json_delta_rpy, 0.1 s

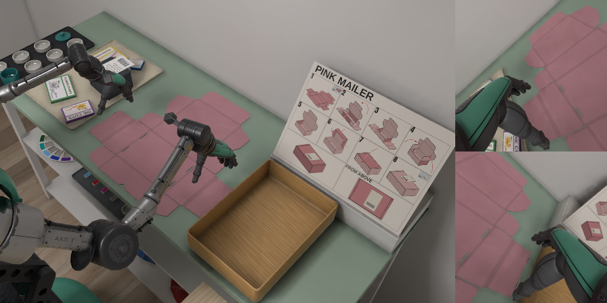R 580 -236 915, -21 -1 -98, 98 0 -21, 96, tips 15 -12 123, 21 106 124, 4 106 125, -13 107 122, -28 104 102. L 563 155 931, -19 0 -98, -98 0 19, 96, tips 15 12 123, 21 -106 124, 4 -106 125, -13 -107 122, -28 -104 102. Base. Camera -13 -837 1947, 49 44 -75, 67 -74 0

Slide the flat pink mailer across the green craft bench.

{"left": {"position": {"x": 1.5, "y": 4.6, "z": -2.7}}}
